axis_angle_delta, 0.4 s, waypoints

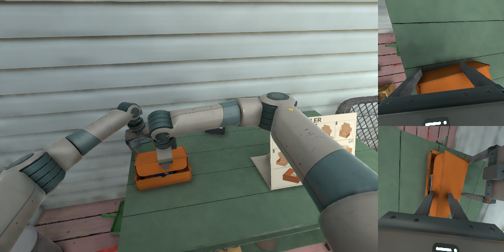R 604 -25 128, 32 0 -95, 95 -1 32, 47. L 738 30 52, 0 -24 -97, -1 -97 24, 128. Base. Camera 141 -20 651, 78 -18 -60, -22 -97 0

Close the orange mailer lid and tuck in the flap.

right position: -1.0 0.0 -2.5; rotation: 0.00 1.00 0.01 5.4; gripper: 4.5
left position: 0.0 0.0 0.0; rotation: -0.22 0.77 0.59 0.1
base: 0.0 0.0 0.0
